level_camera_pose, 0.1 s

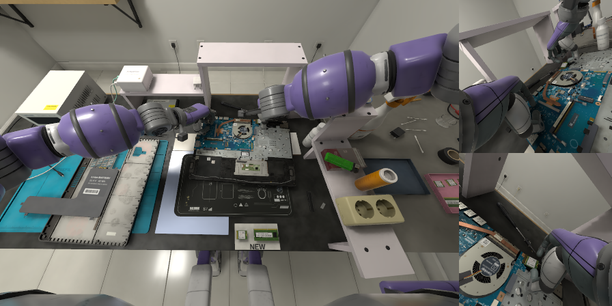R 128 471 381, 14 99 -1, 7 0 100, 17, tips 17 24 106, 17 70 108, 6 43 74, -10 40 66. L -76 480 358, 28 96 10, -55 24 -80, 4, tips 20 -34 105, 18 -62 107, 6 -43 74, -10 -40 66. Base. Head 0 63. Camera 503, 0 89 46, 100 0 0
R532618345514599499507500600017t500500500i500500500m500500500r500500500 L481620340528596510445524420004t500500500i500500500m500500500r500500500 B500500500 E500500

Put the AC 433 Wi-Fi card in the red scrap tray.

R532620345514599499507500600017t501499500 L480622340528596510445524420000t501482490i504519488m500500498r500500498 E500499
